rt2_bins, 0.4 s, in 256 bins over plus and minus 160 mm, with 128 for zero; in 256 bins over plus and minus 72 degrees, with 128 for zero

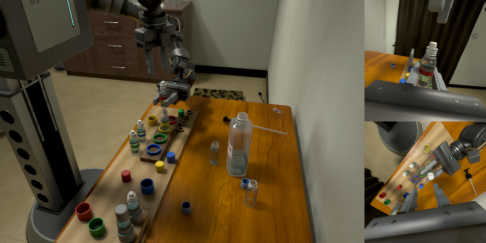R 487 -25 280, 0 1 -100, 50 86 1, 41. L 488 -18 161, -8 -100 5, -100 8 0, 29. Base. Camera 794 -728 590, -26 79 -55, 95 31 -2

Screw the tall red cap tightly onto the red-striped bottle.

0 119 75 79 128 128 128 160 128 128 128 128 128 128 210 128 128 128
